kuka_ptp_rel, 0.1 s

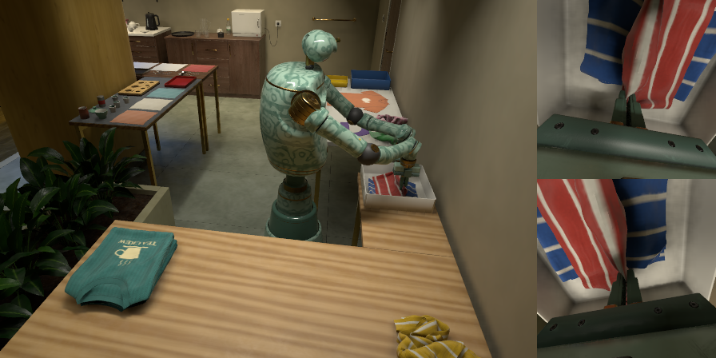R joints 60 7 -71 60 85 -104 -9, 516 -66 873, 0 -5 -100, 100 1 0, 4. L joints 49 9 -50 66 77 -112 -14, 513 88 872, -1 -5 -100, -100 -1 1, 4. Torso joints 414. Base. Camera 132 -1625 1801, -14 85 -51, 99 16 0

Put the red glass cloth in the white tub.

R: PTP_REL {A1 0.34, A2 -2.26, A3 0.30, A4 -5.67, A5 -0.84, A6 2.29, A7 -4.02}
R: GRIP(6.2)
L: PTP_REL {A1 1.03, A2 -1.55, A3 -0.01, A4 -4.88, A5 -1.03, A6 2.55, A7 -3.21}
L: GRIP(0.0)
